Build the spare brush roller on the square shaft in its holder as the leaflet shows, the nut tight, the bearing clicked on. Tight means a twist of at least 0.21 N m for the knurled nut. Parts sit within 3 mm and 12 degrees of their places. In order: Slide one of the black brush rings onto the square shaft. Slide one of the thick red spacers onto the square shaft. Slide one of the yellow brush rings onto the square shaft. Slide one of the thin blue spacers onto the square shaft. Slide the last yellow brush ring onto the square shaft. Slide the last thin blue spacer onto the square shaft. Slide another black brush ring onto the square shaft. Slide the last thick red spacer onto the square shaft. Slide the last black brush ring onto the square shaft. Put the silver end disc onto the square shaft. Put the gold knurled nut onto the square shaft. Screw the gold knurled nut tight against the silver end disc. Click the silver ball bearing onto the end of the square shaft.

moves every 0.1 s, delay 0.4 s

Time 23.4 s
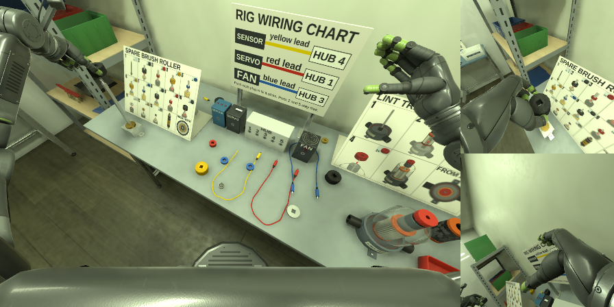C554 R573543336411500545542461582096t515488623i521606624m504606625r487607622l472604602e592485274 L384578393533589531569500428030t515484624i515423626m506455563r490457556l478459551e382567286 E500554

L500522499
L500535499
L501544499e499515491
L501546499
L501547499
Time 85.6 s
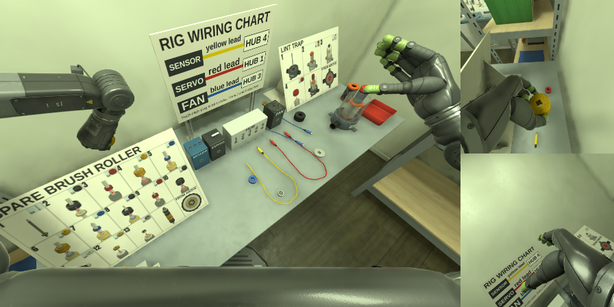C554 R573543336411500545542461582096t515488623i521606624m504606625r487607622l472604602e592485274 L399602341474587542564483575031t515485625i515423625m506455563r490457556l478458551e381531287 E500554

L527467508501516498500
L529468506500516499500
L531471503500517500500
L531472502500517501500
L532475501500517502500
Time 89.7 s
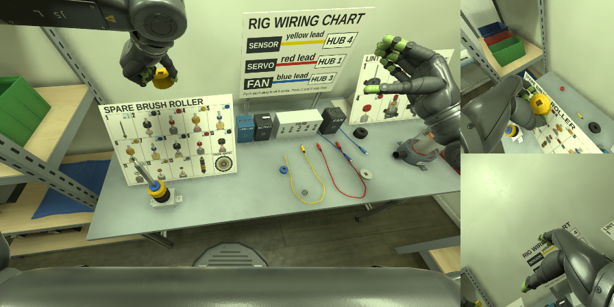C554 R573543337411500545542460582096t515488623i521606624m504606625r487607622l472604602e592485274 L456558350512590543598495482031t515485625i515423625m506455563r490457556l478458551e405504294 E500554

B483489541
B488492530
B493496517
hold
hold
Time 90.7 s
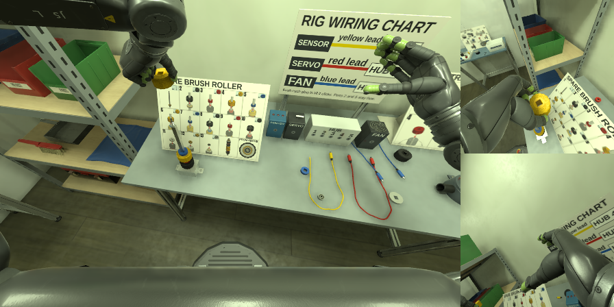C554 R573543336411500545542461582096t515488623i521606624m504606625r487607622l472604602e592485274 L455558350512590543598495482031t515485625i515423625m506455563r490457556l478458551e405504294 E500554

L502496483501505501500e498485487
L502508478501507502500e496491490
L501524478501508502500e494503498
L500533482500508502500e494510504
L499533487499507502500e497511507
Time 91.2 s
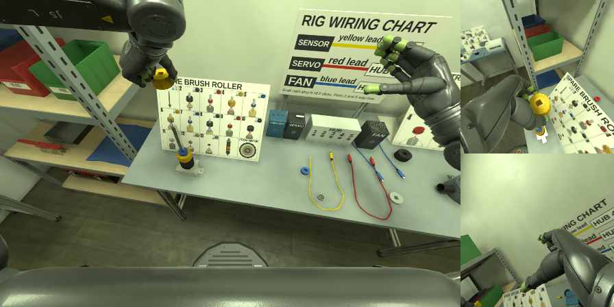C554 R573543336411500545542461582096t515488623i521606624m504606625r487607622l472604602e591485274 L456557347513589543598496479031t515485625i515423625m506455563r490457556l478458551e404502291 E500554

L499528492498505502500e500510508
L500521495498503501500e501507507
L500511497
hold
L499499499
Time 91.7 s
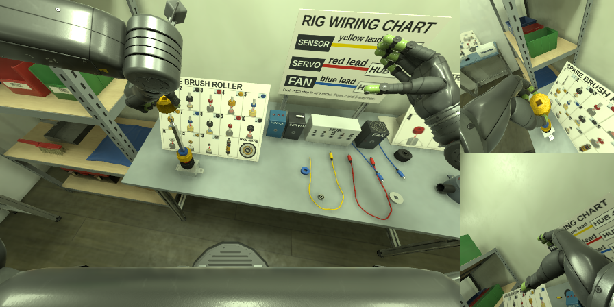C554 R573543336411500545542461582096t515488623i521606624m504606625r487607622l472604602e592485274 L457571340515590541594500467031t515485625i515423625m506455563r490457556l478458551e403505293 E500554

hold
L499500500
L498505500
L498511500
L498516500
L499518500
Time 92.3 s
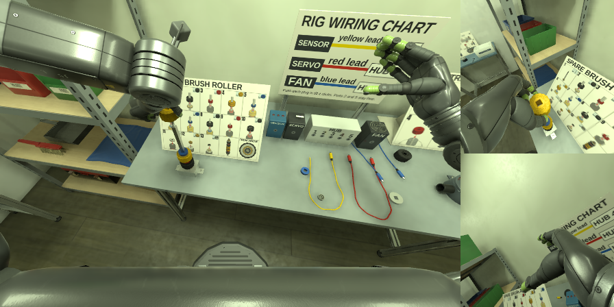C554 R573544336411500545542461582096t515488623i521606624m504606625r487607622l472604602e592485274 L457575339515590540594500466031t515485625i515423625m506455563r490457556l478458551e403506294 E500554

L500516499
L500515499
L499515499
L499518499
L499526499
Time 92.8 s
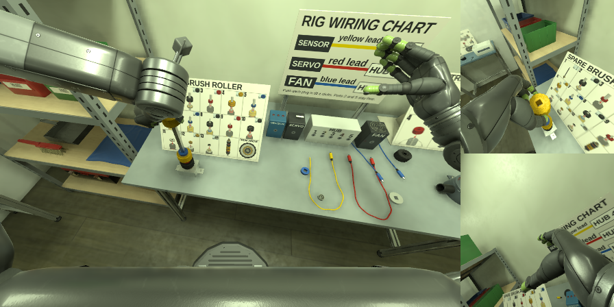C554 R573544336411500545542461582096t515488623i521606624m504606625r487607622l472604602e592485274 L457583339515590540594500466031t515485625i515423625m506455563r490457556l478458551e404510297 E500554

L499535499
L499541499e511522515
L499542499
L499540499
L499535499
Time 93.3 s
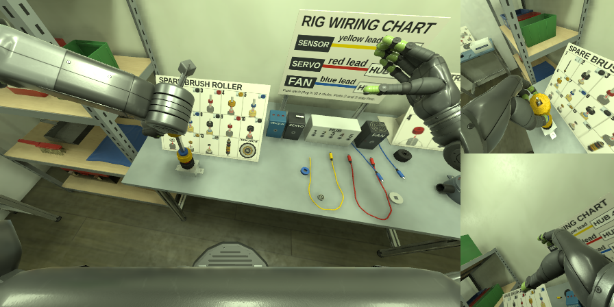C554 R573544336411500545542461582096t515488623i521606624m504606625r487607622l472604602e592485274 L457595339515590540594500466031t515485625i515423625m506455563r490457556l478458551e406517302 E500554

L500524499
L499514498
L499504499
hold
Lt500487498i501512498
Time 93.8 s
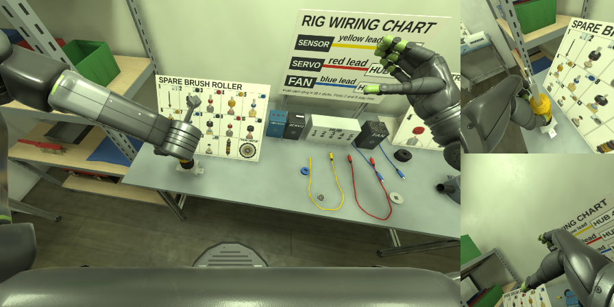C554 R573543336411500545542461582096t515488623i521606624m504606625r487607622l472604602e592485274 L457614339515591540594500466031t515485625i515423625m506455563r490457556l478458551e410528308 E500554

hold
L499500499t500491499i501509499
Lt500497500i500503500
L499499498t500501500i500499500
Lt500501500i500499500
L498499496t500502500i500498500
L495497489t500502500i500498500
L492494482t500506500i500494500m500500502r500501501l500501501
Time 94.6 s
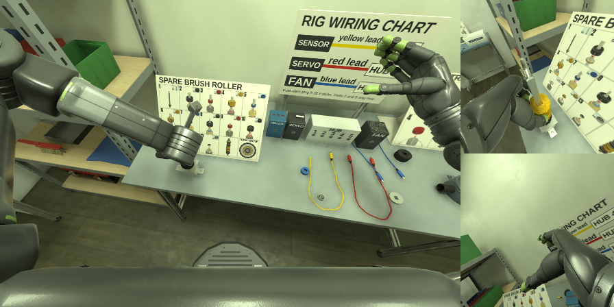C554 R573543336411500545542461582096t515488623i521606624m504606625r487607622l472604602e592485274 L457615339515590540594500466032t515486625i515423626m506455563r490457556l478458551e410529309 E500554

L491490477t500510500i500490500m500501506r500501502
L491486475t500511500i500489500m500502507r500502506l501502505
L491484476t500507500i500492500m500501507r500501504l501501504
L492486480m500500505r500502507l501501506e495488493
L495491488m500499504e499491495
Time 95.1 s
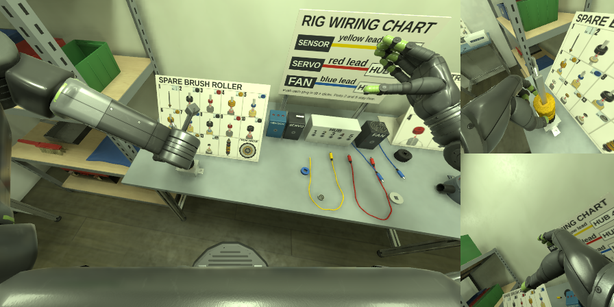C554 R573543336411500545542461582096t515488623i521606624m504606625r487607622l472604602e592485274 L454613333515590540594500466041t515492625i515416626m506456565r490457557l478459551e408528307 E500554

L498496495500500501500r500501504l500501504e501497499
Lr500500502l500500502
Ll500500501
hold
hold
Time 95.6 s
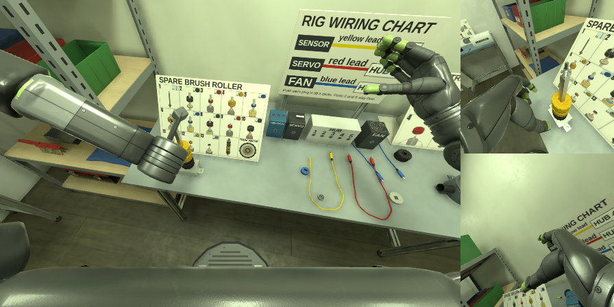C554 R573543336411500545542460582096t515488623i521606624m504606625r487607622l472604602e592485274 L451607325515590540594500466052t515499625i515408626m506456573r490460564l479460558e405524304 E500554

Li500499500
Lt500503500i500496500
Lt500508499i500491499
Lt500511499i500489499
Lt500510498i500491498
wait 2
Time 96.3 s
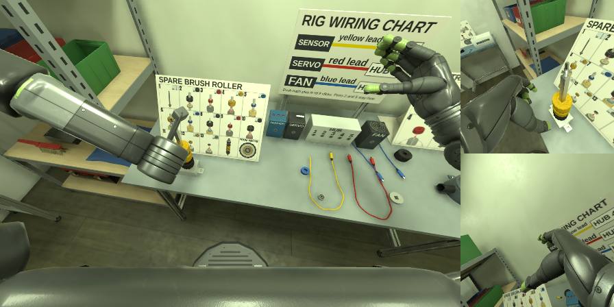C554 R573543336411500545542461582096t515488623i521606624m504606625r487607622l472604602e591485274 L451607325514591540594500466055t515500625i515405626m506456574r490460566l478461559e405524304 E500554

hold
hold
hold
hold
hold
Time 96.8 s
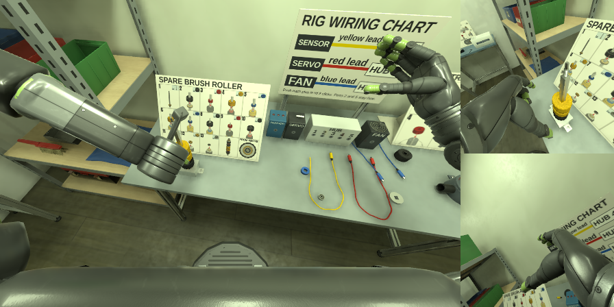C554 R573543336411500545542461582096t515488623i521606624m504606625r487607622l472604602e591485274 L451607325514591540594500466071t515512623i515395624m506456574r490460566l478461559e405524304 E500554

L513498495498501501500t500495502i500505502
L528497490496503503500t500494502i500506502
L542496486493505506500
L549496484491507507500t500496500i500504500
L553496483488508507500t500496501i500504501
L553495484487509506500t500485502i500515502m500500498r500500498l500500498
L552495485486510505500t500497500i500503500m500500501r500500501l501500500
L548495486486511503500t500494501i500506501m500500499r500500499
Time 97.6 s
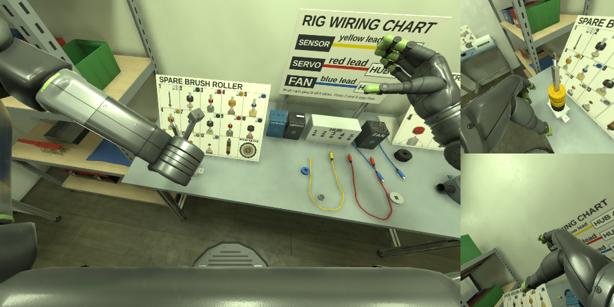C554 R573543336411500545542461582096t515488623i521606624m504606625r487607622l472604602e592485274 L464607321510594533592503461063t515506625i515401626m506456574r490460566l479461559e422524311 E500554

L544495489485512502500t501482500i501517500m500500498r500500498l500500499
L539495492484513500500t500501499i500499499m500500501r500500501l500500501
L533496495484513498500i500494498r500500501
L529496497485513496500t500509498i499490498m500500502
L525497499486513495500t500501496i500499496
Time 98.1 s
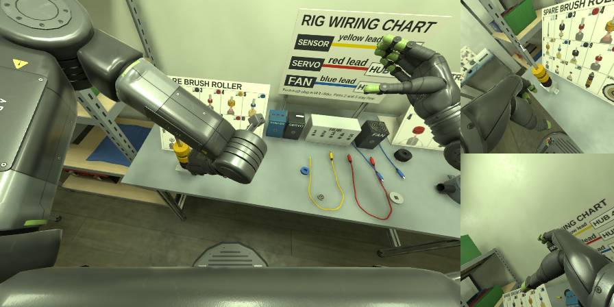C554 R573543336411500545542461582096t515488623i521606624m504606625r487607622l472604602e591485274 L490605313505599509584501446050t515498626i515409627m506456574r490460565l479461559e443525314 E500554

L522497500486513494500t500490499i500510500m500500498r500500499l500500499
L520498501487513493500t501475498i502525498m500500497r500500497l500500497
L518498502488513492500t500500498i500503493m500501500r500500501l500501500
L516499502489513491500t500503493i499497493m500500501r500500501l500500501
L514499503490513490500t500503500i499495501m500500501r500499500l501500500
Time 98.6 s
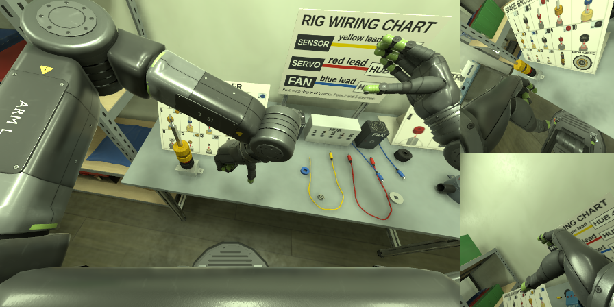C554 R572543336411500545542461582096t515488623i521606624m504606625r487607622l472604602e591485274 L506603310508598480569480430046t515495623i515411624m506456574r490460566l479461560e446529315 E500554

L513500503491514489500t499507499i499494498m500500501r500500501l500500501
L513501503492514488500t500502495i500500492
L512502503494514487500t500504494i500498492l500500501
L511502503496514487500t500498492i500502493
L511503503497514487500t500496492i500502496
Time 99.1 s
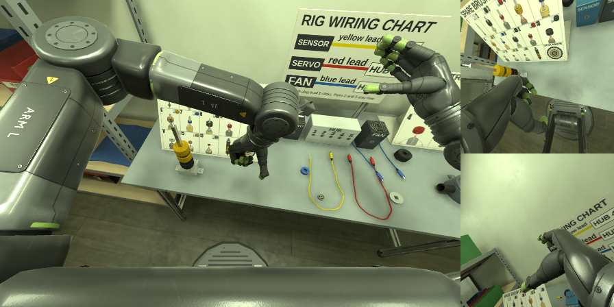C554 R573543336411500545542461582096t515488623i521606624m504606625r487607622l472604602e591485274 L516602311514590458547457423035t515487621i515419621m506456574r490459565l479461559e442535316 E500554

L511504503498514487500t500492499i501507499m500500499r500500498l500500499e490513501
Re501500500 L511505503499514487500t501483497i502515495m500500497r500500497l501500497
L511506504500515486500t501497496i501502497m500499500r499500500l501500500e491515500
L511509503501515486500t500499498i500500499m500499500r499500500l500499500e491520499
Re500498500 L512504504503514486500t500506496i499492500m500500502r500500502l500500501
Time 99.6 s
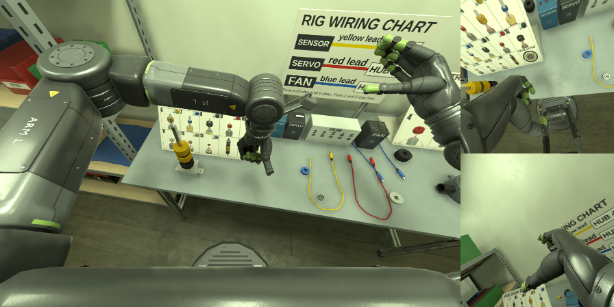C554 R573544336411500545542461582096t515488623i521606624m504606625r487607622l472604602e592485274 L523605313521581445512442420032t515486611i515421610m506457574r490460566l479461560e437544317 E500554

L513507504504513486500l500500501
L513513505504513487500i500498499
L516510506506513486500
L518514507507513487500
L522517509508512487500
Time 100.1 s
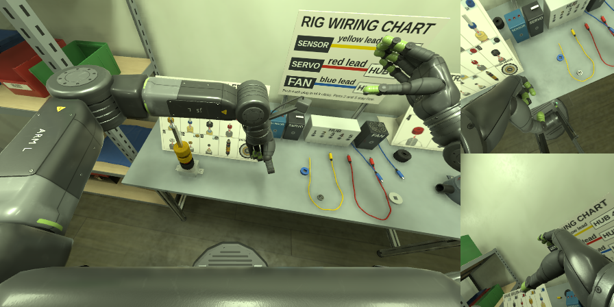C554 R573544336411500545542460582096t515488623i521606624m504606625r487607622l472604602e591486274 L529608315524577441480444419027t516482608i516424608m506456574r490460566l479461559e433553317 E500554

L526521511510510487500
L531526514512506487500
L535530516513503489500
L538532517512498491500
L539532518512494493500
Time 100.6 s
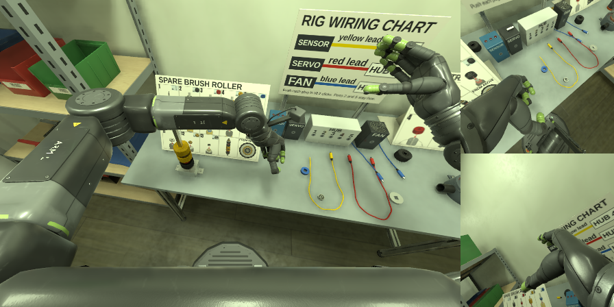C554 R573543336411500545542461582096t515488623i521606624m504606625r487607622l472604602e591485274 L539615319528578444451461422028t516483607i516423608m506457574r490460566l479461560e435564316 E500554

L538533518511491495500e537533485
L537534518510489496500e539535481
L533534516509488497500e540531479
L529532514508488498500e539524478
L520525510506491499500e531518481
